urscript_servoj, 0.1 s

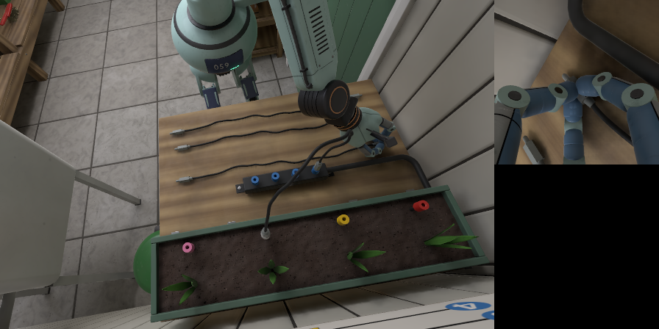R joints -14 38 94 76 36 46, 551 301 796, 23 68 -70, -4 -71 -70, 3, tips 0 -7 142, 10 2 144, -11 2 144. Torso joints 161. Base. Camera 747 -68 1353, -40 4 -92, 28 96 -8
servoj([-0.2429, 0.6668, 1.6335, 1.3346, 0.6271, 0.8026])
rq_move(250)
set_thumb([0.000, -0.007, 0.142])
set_index([0.010, 0.002, 0.144])
set_middle([-0.011, 0.002, 0.144])
set_torso([0.161])
set_base([0.000, 0.000, 0.0000])

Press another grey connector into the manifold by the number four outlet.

servoj([-0.2431, 0.6598, 1.6331, 1.3218, 0.6266, 0.8171])
rq_move(231)
set_thumb([0.000, 0.008, 0.132])
set_index([-0.016, -0.009, 0.124])
set_middle([0.015, -0.009, 0.124])
set_base([0.000, 0.000, -0.0001])
